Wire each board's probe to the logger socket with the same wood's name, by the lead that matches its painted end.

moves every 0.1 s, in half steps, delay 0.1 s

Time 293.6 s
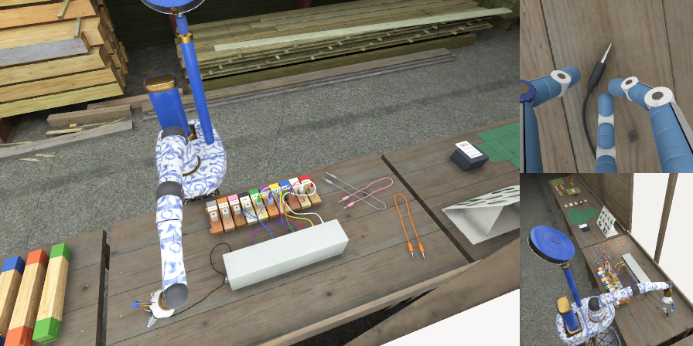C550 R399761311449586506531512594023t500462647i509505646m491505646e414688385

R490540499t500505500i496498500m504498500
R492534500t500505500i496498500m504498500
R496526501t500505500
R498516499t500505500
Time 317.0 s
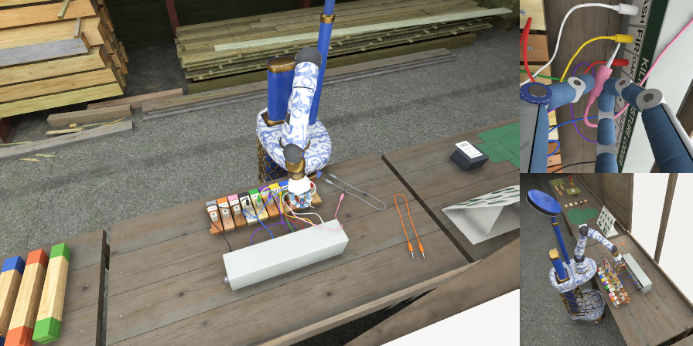C550 R534729398519595474483477404006t500478646i507501648m497501645e537619476

R458514494498554485500
R458522494497554482500
R458528494497554482500
R458538494495554482500
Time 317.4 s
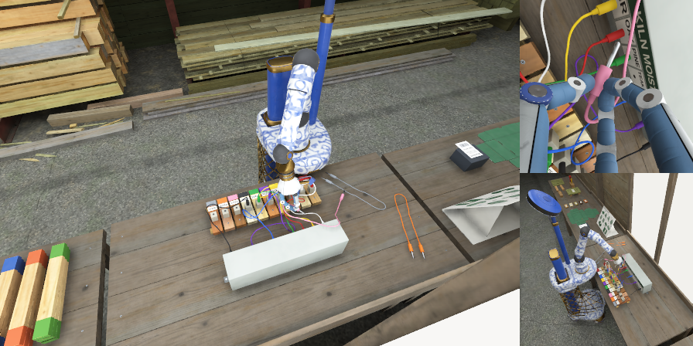C550 R525732396519592466443482420006t500478646i507501648m497501645e534619473

R459548492493554481500e481516461
R459560492494554479500e473524450
R461570490494550479500e463532443
R469570484496532486500
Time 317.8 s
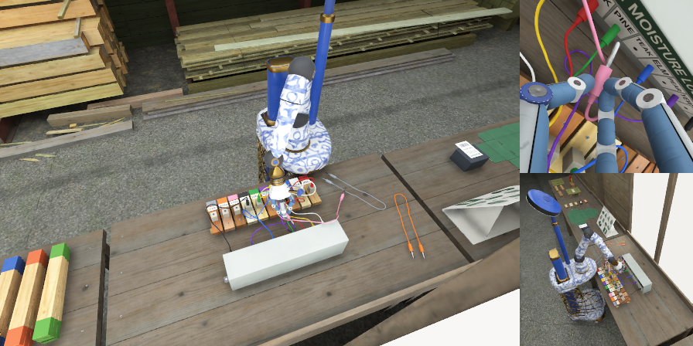C550 R516743394516588455413491451006t500478646i507501648m497501645e530623465

R477566478498514493500
R490550478
R499534481
R503516490498500501500t500517492i474488481m520489484
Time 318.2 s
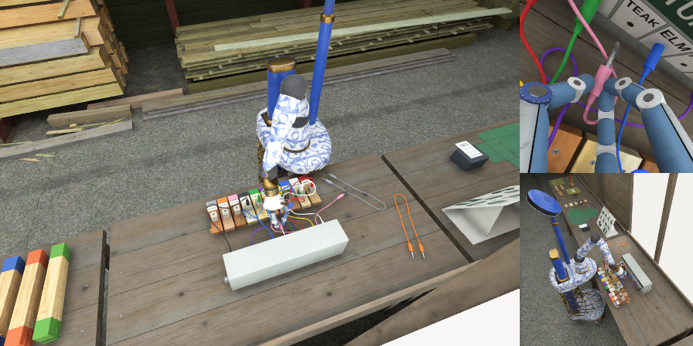C550 R510757390515586452406497466006t500478646i507501648m497501645e524632452

R501504496t500514494i478491485m516491488
hold
hold
R501494498502502501500
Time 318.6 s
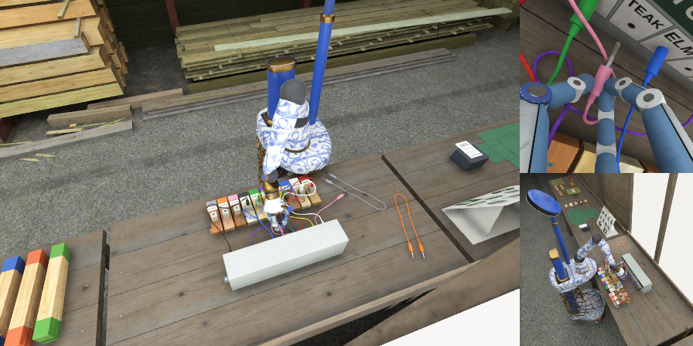C550 R511759388515586451406497466006t500477646i507501648m497501645e523633450

R502488494502506501500
R503488489502506501500
R506492481
R506496479
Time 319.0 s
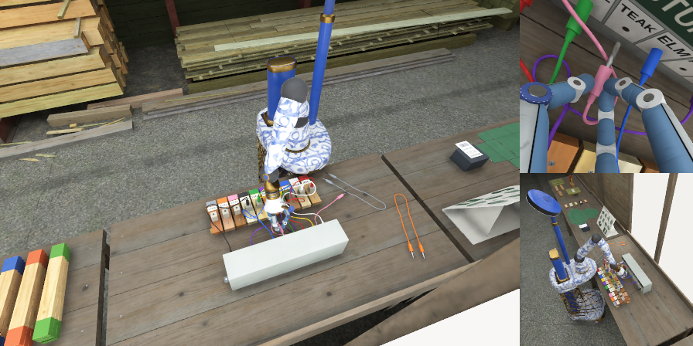C550 R511757387513586451405497469006t500477646i507501648m497501645e524632451

R508498481
R506498487
R503500490
hold
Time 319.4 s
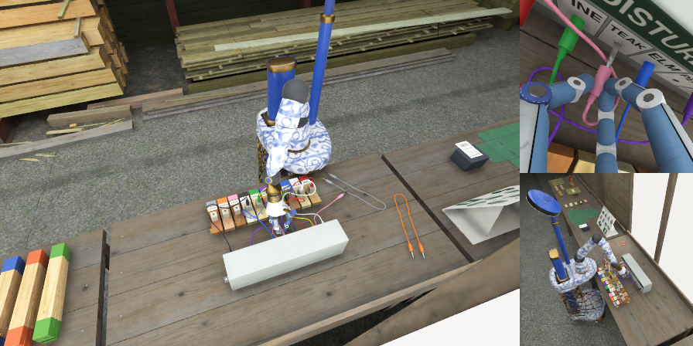C550 R513757383513587452405497469006t500477646i507501648m497501645e525633450

hold
hold
R502498492t500517492i475489482m520489485
R505498485t500522489i469485475m525486479
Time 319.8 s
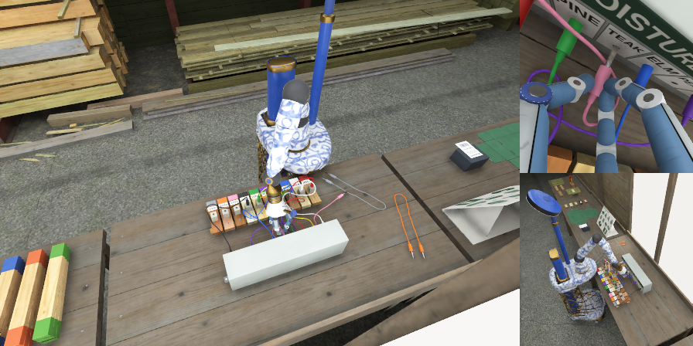C550 R513757382513587452405497469006t500477646i507501648m497501645e525633450

R506500481t500523488i468485473m526485477
R506500479t500524487i467484471m528484475
R509498476t500527485i464482466m531483470
R509498478t500530482i462481461m534481465
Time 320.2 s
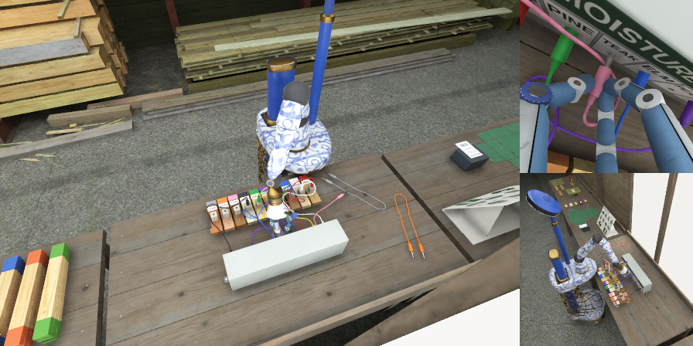C550 R514757379513587452405497469005t500478646i506501647m497501645e526635448

R509498478t500531481i461480459m535481463
R509498476
R509498476
R507498477498502499500
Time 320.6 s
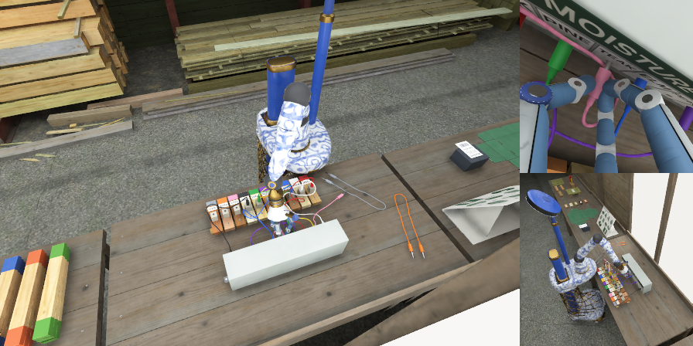C550 R514757378513587453405497469004t500479645i505501647m496501645e527635447

hold
R505498489
hold
hold
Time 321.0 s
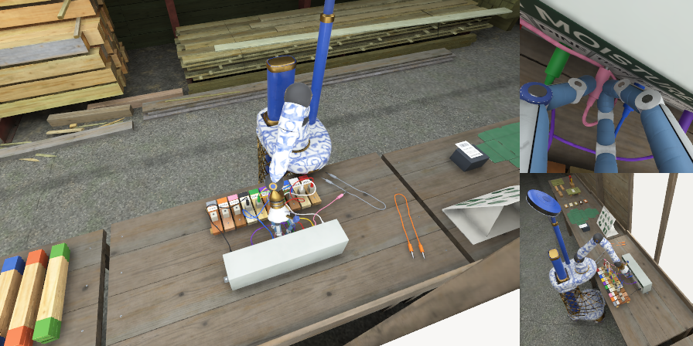C550 R515757377512587453405497469004t500479645i505501647m496501645e527635447

R506500487
R507500485
R508500481
R508500481
R507500483
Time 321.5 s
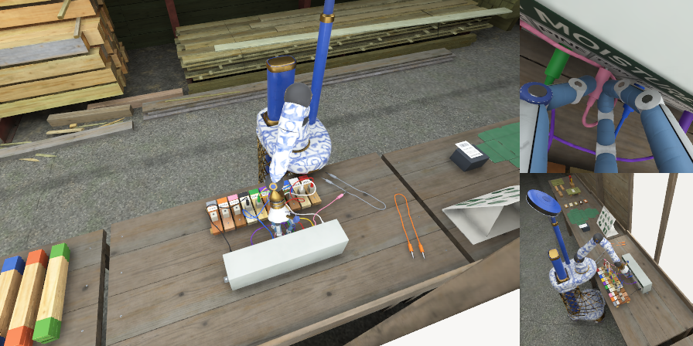C550 R515757376512587452405497469004t500480645i505501647m496502646e527635447

hold
hold
R503500490
R501500498
R500500508
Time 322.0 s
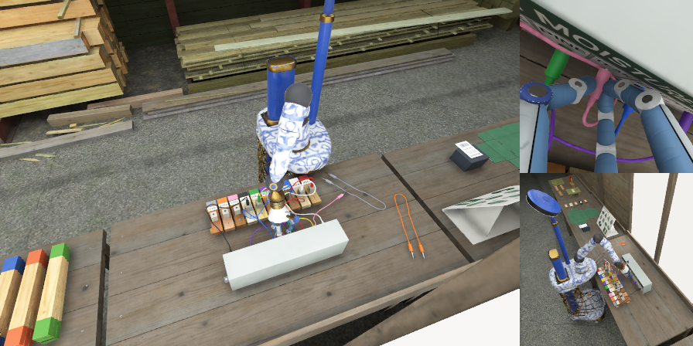C550 R515757376513587452405497469004t500480645i505501647m496502646e527635447

R497500518
R491500531
R487498544
R484494552
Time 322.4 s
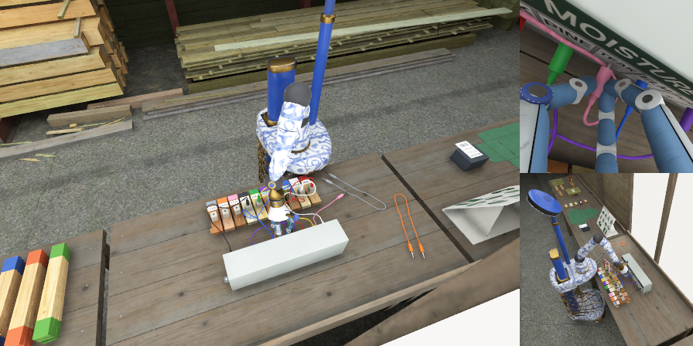C550 R514757379513587452405497469004t500480645i506502648m497502645e526634448

R486490548t500527484i463480462m534481466
R477488549t500521489i468484472m528483475
R466484557t500520490i470484473m527484476
R460482557
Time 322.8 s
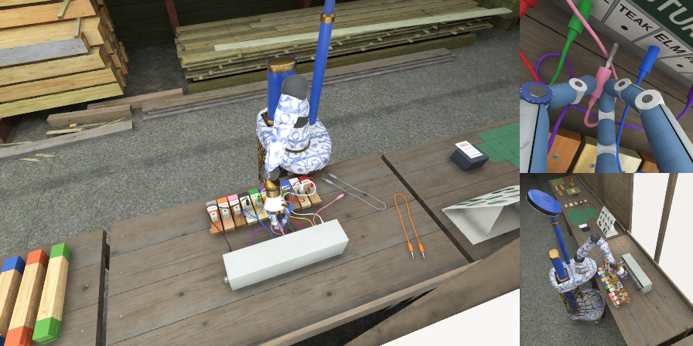C550 R510755390512587452405496469004t500480645i506501647m496502646e524630454

R462484549t500522489i468483471m529483474
R475490528t500526486i465482466m532482470
Rt500521489i469485473m527484476
hold
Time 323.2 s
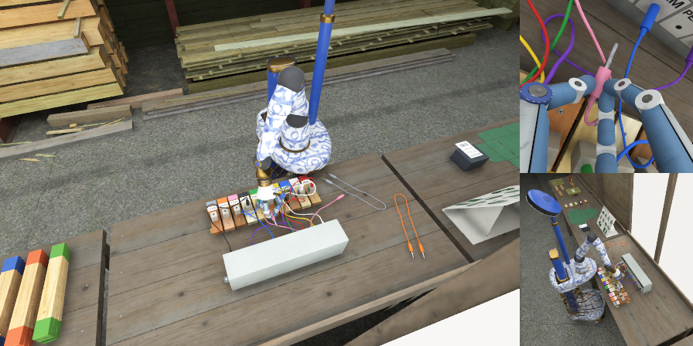C550 R502752400513587451405497469004t500479645i506501647m496502646e522627460

R500502500
hold
hold
R504506501t500520490i471485475m526485478
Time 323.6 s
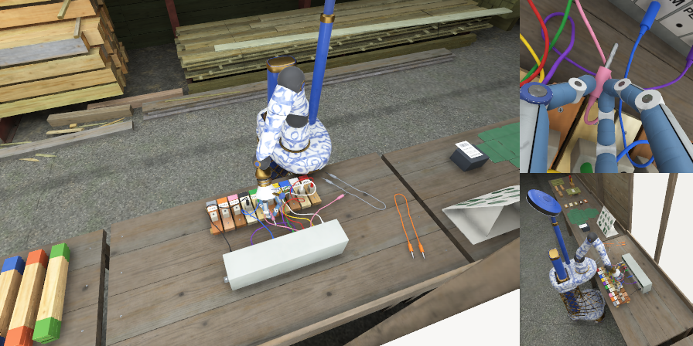C550 R502752400512587452405497469004t500479645i506501647m496502646e522627459

R510514503t500518492i473487478m524487481
R514522502501500498500t500516493i475488481m522488484
R516528501t500515494i477489482m520488485
R518532497t500514494i478489483m519489486
